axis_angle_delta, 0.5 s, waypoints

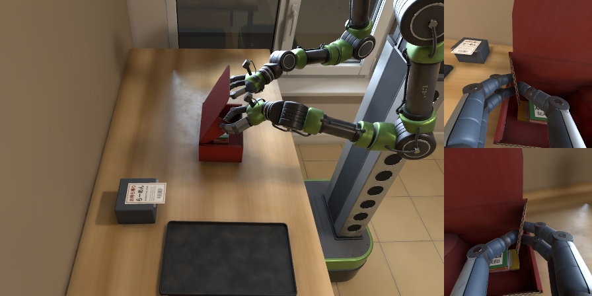R 484 -86 155, 90 -9 -43, -11 -99 -2, 0, tips 0 -4 140, 12 14 144, -12 10 144. L 495 89 157, 90 -3 -44, -2 -100 2, 0, tips 0 4 140, 12 -14 144, -12 -9 144. Base. Camera 568 947 928, -6 -69 -72, -100 5 3

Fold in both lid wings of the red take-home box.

right position: -2.4 -0.4 -4.5; rotation: -0.20 -0.96 0.20 9.9; thumb: 0.0 1.4 -0.8; index: 0.0 -2.1 -0.8; middle: 0.0 -1.2 -0.6
left position: -2.2 0.7 -4.5; rotation: 0.06 -0.97 -0.22 10.2; thumb: 0.0 -1.5 -1.0; index: 0.0 2.2 -0.9; middle: 0.0 1.1 -0.5
base: 0.0 0.0 0.0
